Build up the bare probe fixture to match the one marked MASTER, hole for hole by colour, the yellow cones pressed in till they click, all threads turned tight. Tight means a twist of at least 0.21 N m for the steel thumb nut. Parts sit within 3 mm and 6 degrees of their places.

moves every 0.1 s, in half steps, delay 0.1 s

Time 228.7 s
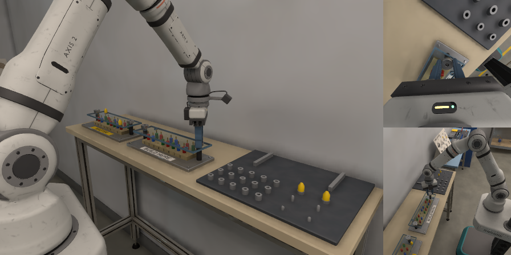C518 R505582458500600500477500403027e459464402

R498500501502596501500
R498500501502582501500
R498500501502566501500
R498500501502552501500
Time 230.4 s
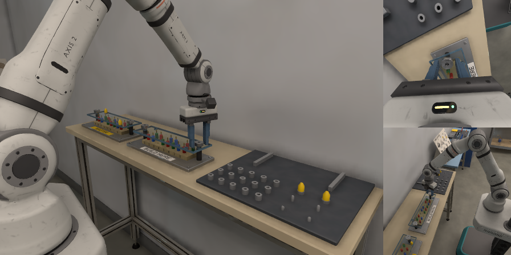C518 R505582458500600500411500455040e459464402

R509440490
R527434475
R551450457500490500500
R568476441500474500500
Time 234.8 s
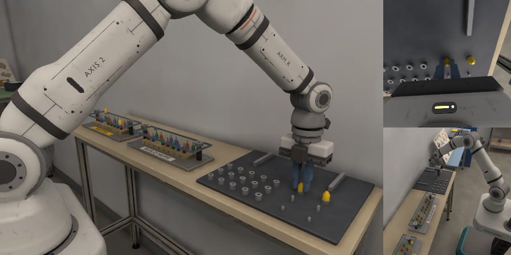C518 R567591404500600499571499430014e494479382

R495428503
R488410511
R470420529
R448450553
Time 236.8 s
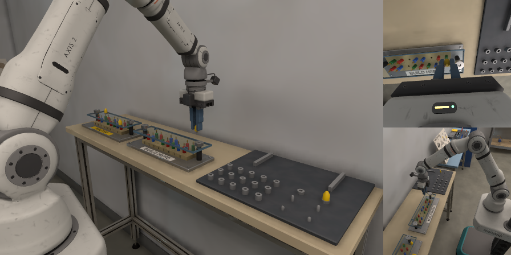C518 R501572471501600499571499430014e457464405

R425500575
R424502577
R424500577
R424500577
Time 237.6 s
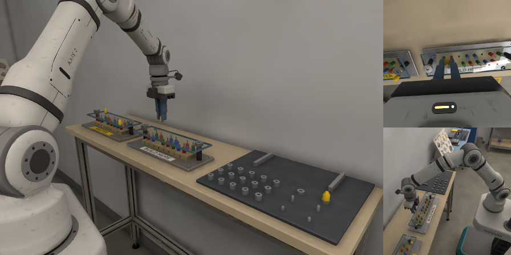C518 R469572505501600499571499429014e444473423

R472520529
R490510512
hold
hold
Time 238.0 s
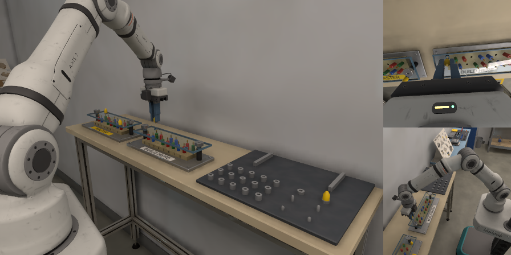C518 R464575510501600500571499430014e442477428

hold
R500500500
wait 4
R499510498
R499522498
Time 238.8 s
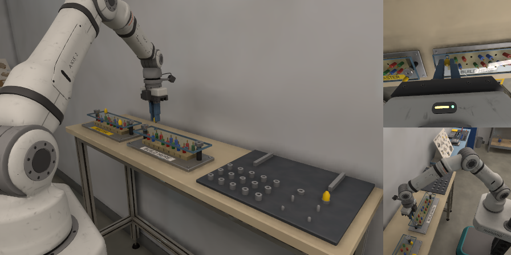C518 R464575510500600500571500430014e442477428

R499524498
R500520500
R500516500
R500514500
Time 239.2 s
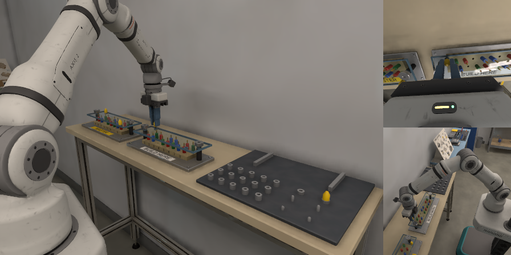C518 R464580509500600500571499430014e442478429

R500508500
hold
hold
R500510500
R500518500
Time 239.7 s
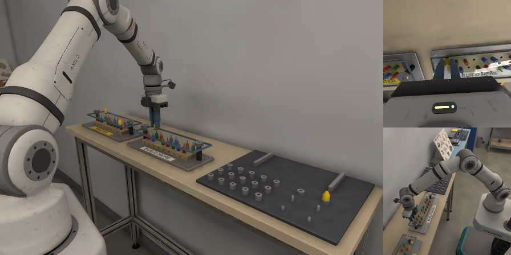C518 R464581509500600500571499430014e442479430

R500524500
R500526500
R500526500
hold
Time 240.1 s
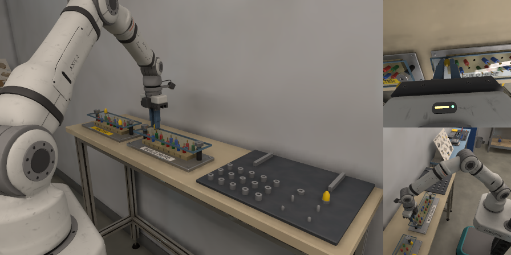C518 R464582509501600501571500430014e442479430

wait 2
R500516500
R500510500
R500502500
R500494500
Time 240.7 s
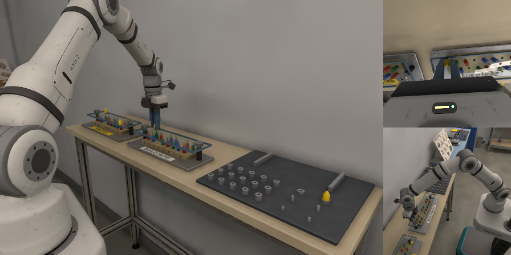C518 R464582509501600500571500430014e442479430

R500492500
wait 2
R500492500500500500510
R500492500500500500508
hold
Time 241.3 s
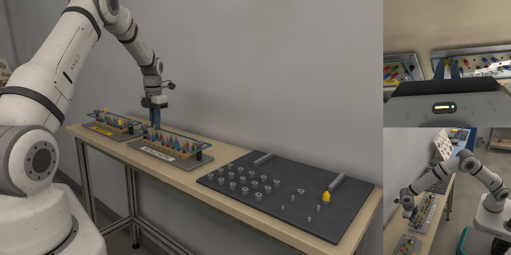C518 R464582509500600500571500430014e442479430

hold
R500486500
R501456498
R511438485
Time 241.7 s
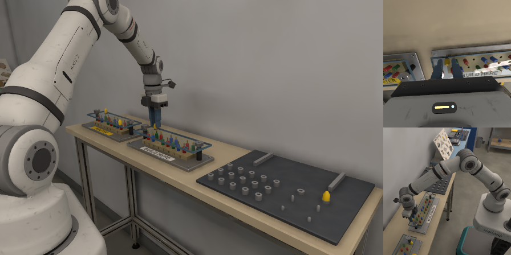C518 R464580510500600500571500430022e442478429

R535442462
R557460442
R572482428
R577496421
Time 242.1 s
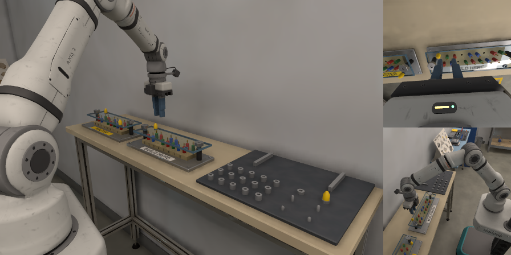C518 R471568503500600500571500429022e444471421

R579500420
R579500420
R577500419
R577500419
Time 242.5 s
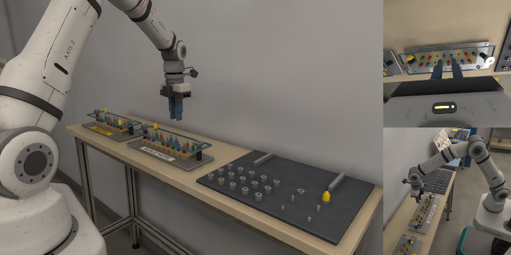C518 R488568485500600500571500430022e450466411

R579500420
R579500420
R579500422
R579500422
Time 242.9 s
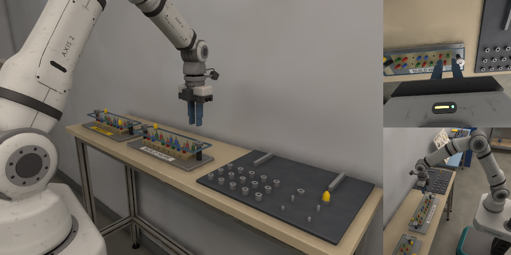C518 R505568468500600500571500430022e456463402

R579498420498500499500
R579498420
R579500420
R579500422
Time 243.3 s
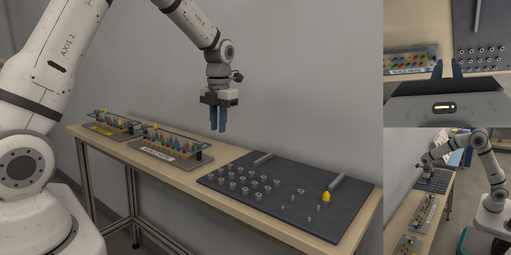C518 R522568450500600500571500430022e463462395

R579500420
R579498420
R577498419
R579500422
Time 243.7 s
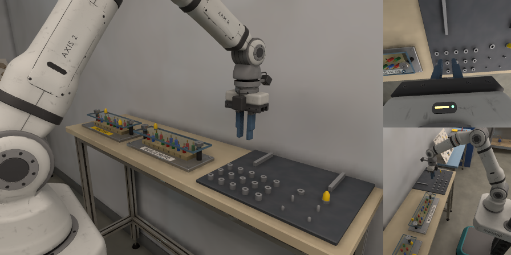C518 R539568433500600500571500430022e470463389

R579500422
R579500420
R579498420
R579498422
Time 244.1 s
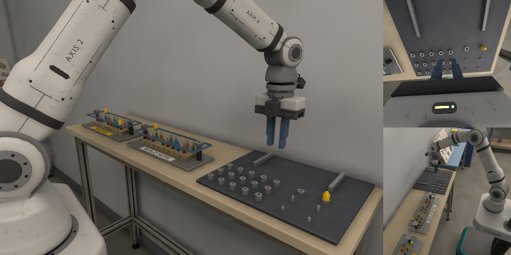C518 R556568416500600500571500430022e479467383

R579500422
R571514426
R559534439
R540554460
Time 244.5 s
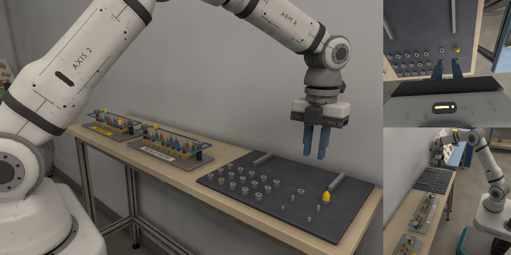C518 R573569399500600500571500430022e489473376

R520564483
R503554497
R498530501
R498512501
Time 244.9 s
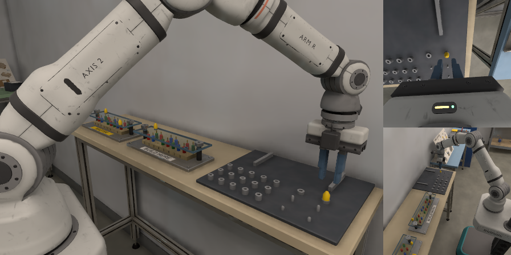C518 R578581394500600500571500430022e496480375

R500506500
R500506500
hold
hold
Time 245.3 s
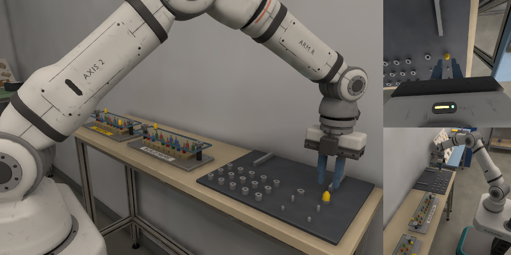C518 R578583394500600500571500430022e497480375

hold
R502516501
R501534502
R501540502
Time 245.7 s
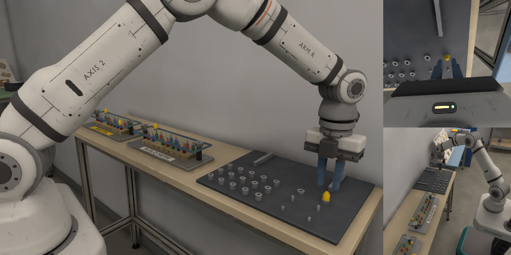C518 R578585394500600500571500430022e498481376

R500536500
R498522499
hold
hold
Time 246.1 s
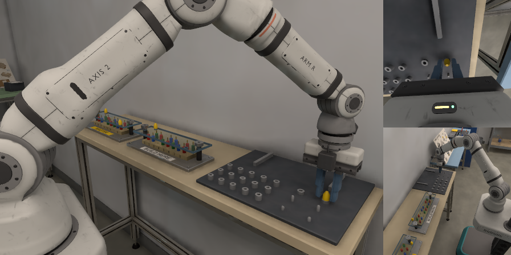C518 R578592394500600500571500430022e500484376

hold
R501500498500500500478
hold
R500498500
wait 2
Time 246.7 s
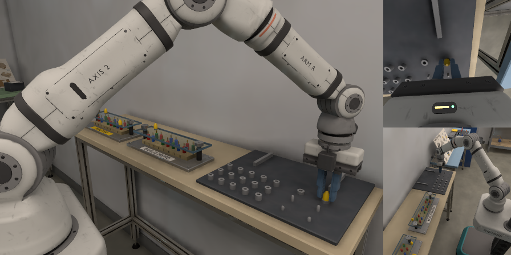C518 R578591394500600500571500430015e500484376

hold
R500496500
R500470500
R498440501
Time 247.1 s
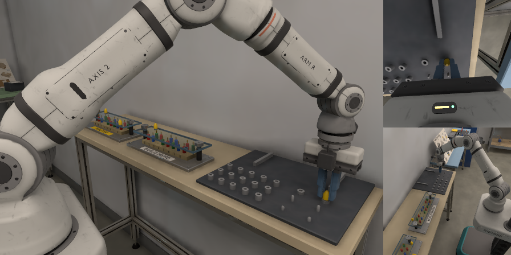C518 R578591394500600500571500430014e500484376

R489416507
R476410516
R451432535
R425464554
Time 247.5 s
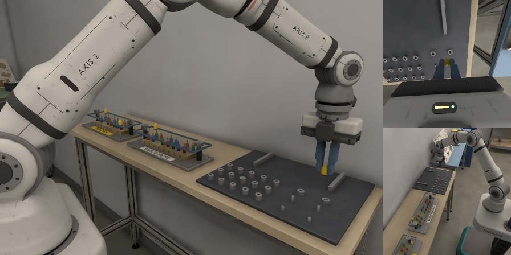C518 R575573397501600500571499430014e493476376

R414488563
R411496565
R411500565
R410500567
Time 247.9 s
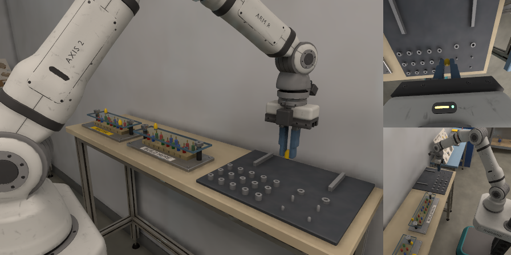C518 R556571410501600499571499430014e481467380

R410500567
R411500565
R411500565
R411500565
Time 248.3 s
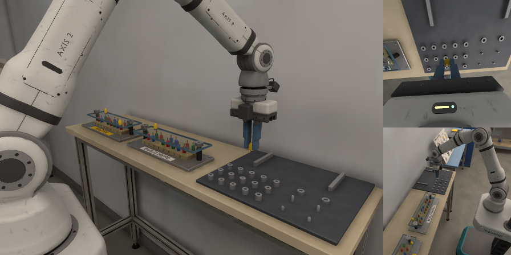C518 R537571425501600499571499430014e470462385

R411500565
R411498565501498502500
R411498565
R410500567
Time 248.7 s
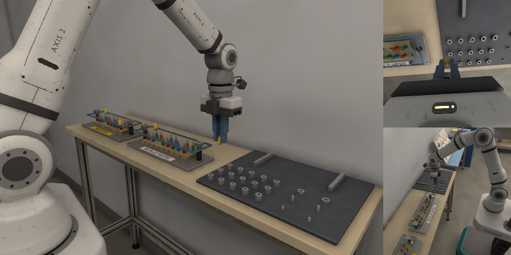C518 R517570439500600499571499430014e460458389

R410500567
R415500564
R433510548
R454520534
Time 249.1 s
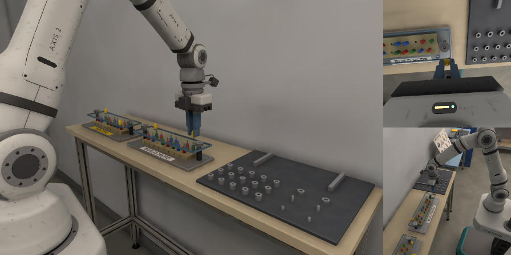C518 R499571453500600499572499430014e452457393

R478516518
hold
hold
R501500498
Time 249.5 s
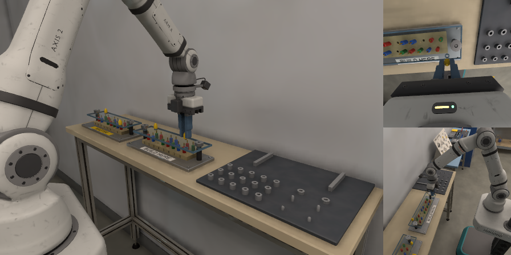C518 R494573456500600500572500430014e451458396

hold
hold
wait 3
R500516500
R502532501
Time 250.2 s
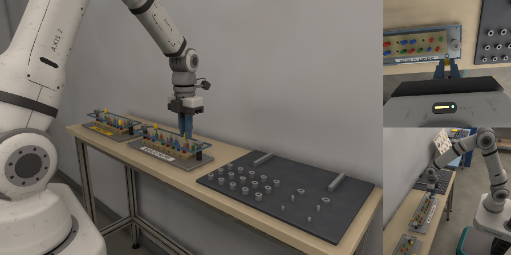C518 R494574456500600500572500430014e451458396

R502530501
R500520500
R498516499
R498516499
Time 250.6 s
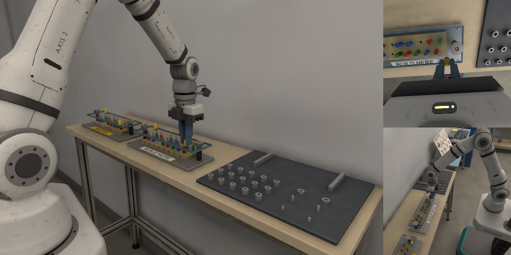C518 R495580456500600500572500430014e453460399

hold
R500502500
hold
hold
R500512500
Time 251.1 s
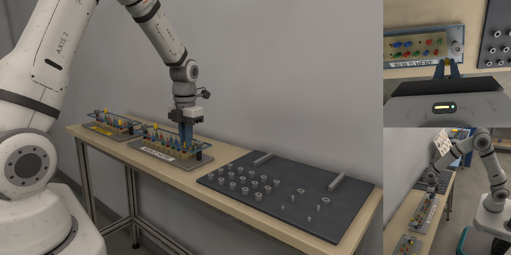C518 R494581456500600500572500430014e453460399

R500520500
R500524500
R502526501
hold
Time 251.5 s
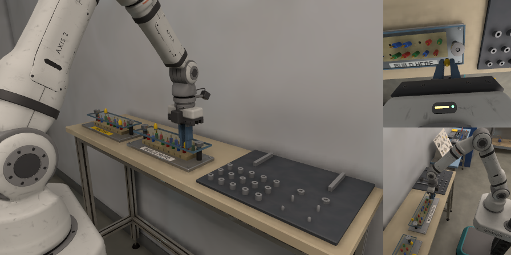C518 R494582456500600500572500430014e454461400

R500520500
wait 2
R500514500
R500510500
R500502500
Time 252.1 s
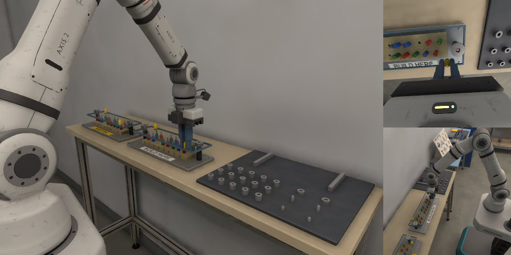C518 R494582456500600500572500430014e454461400

R500494500
R500492500
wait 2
R500492500500500500510
R500492500500500500508
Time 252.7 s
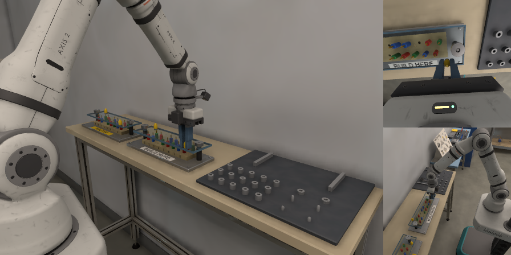C518 R494582456500600500572500430014e454461400

hold
hold
R501488498
R501464498
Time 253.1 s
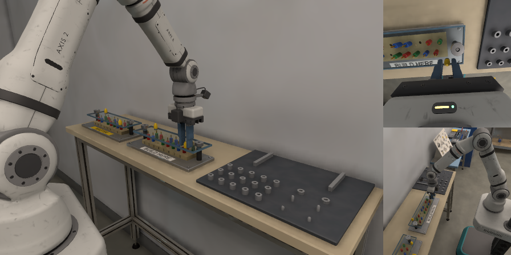C518 R494581456500600500572500430022e453460399

R495434494
R488414490
R474414475
R455430455
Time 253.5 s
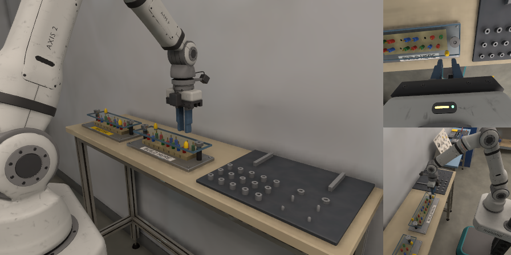C518 R493566455500600500572500430022e449456393

R447450446
R454464452
R470478470
R485492487
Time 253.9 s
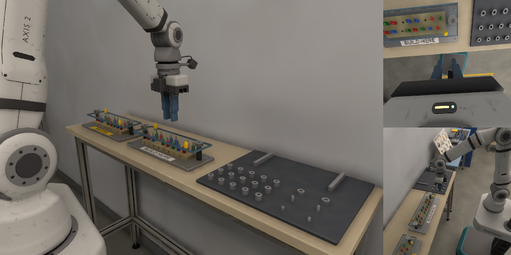C518 R483556444500600500572500430022e438450379

R497500497
hold
hold
hold
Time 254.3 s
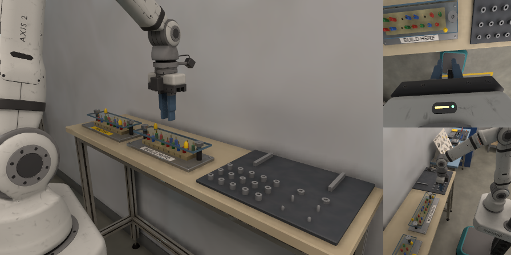C518 R482555444500600500572500430022e437449377

hold
hold
hold
hold
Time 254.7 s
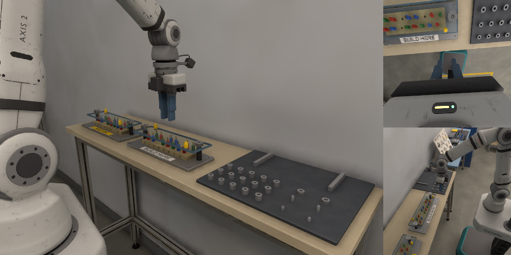C518 R482555444500600500572500430022e437449377

hold
hold
hold
hold
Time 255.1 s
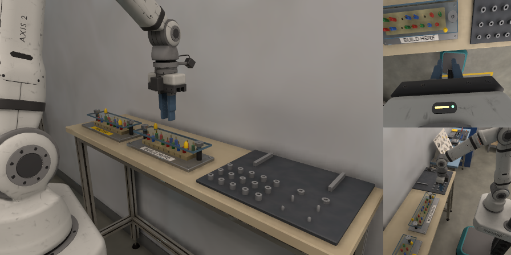C518 R482555444500600500572500430022e437449377

done
